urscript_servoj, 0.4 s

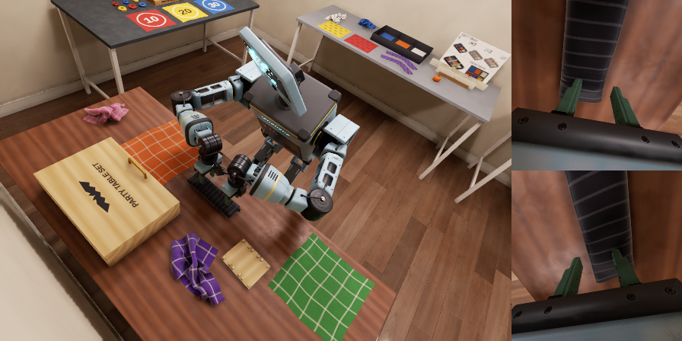R joints 119 23 -78 97 86 -101 -16, 516 -73 46, -1 -1 -100, 100 -1 -1, 47. L joints 120 24 -79 98 86 -99 -17, 516 75 46, 0 0 -100, -100 1 0, 46. Torso joints 273. Base. Camera 1048 412 1005, -58 -29 -76, -63 75 19
servoj([2.0811, 0.3959, -1.3634, 1.6991, 1.4975, -1.7598, -0.2748]) # right
rq_move(145) # right
servoj([2.0928, 0.4117, -1.3768, 1.7123, 1.5042, -1.7339, -0.2940]) # left
rq_move(148) # left
set_torso([0.273])
set_base([0.000, 0.000, 0.0000])

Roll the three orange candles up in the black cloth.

servoj([2.0869, 0.3829, -1.3607, 1.6484, 1.4936, -1.7613, -0.3046]) # right
rq_move(42) # right
servoj([2.0955, 0.3993, -1.3709, 1.6592, 1.5038, -1.7311, -0.3412]) # left
rq_move(41) # left
